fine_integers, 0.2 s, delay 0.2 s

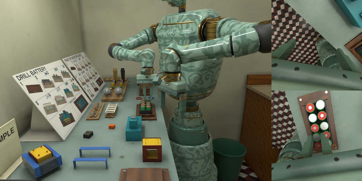R 332 56 869, 12 21 -97, 86 -51 0, 21. L 379 310 900, 0 0 -100, 0 -100 0, 110. Base. Camera 828 879 1198, -44 -85 -29, -88 47 -3
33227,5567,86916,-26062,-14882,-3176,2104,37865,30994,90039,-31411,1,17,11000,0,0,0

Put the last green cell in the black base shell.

33246,5576,86959,-26062,-14880,-3182,3604,37860,30983,90042,-31409,1,9,11000,-11,-17,0
